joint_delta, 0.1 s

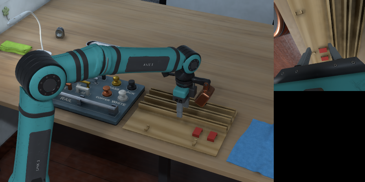R joints 40 8 101 0 71 59, 566 -425 863, 0 1 -100, 99 -16 0, 57. Camera -801 -661 1935, 78 24 -58, 28 -96 -2

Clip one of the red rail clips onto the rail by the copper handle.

R535532474496492466500
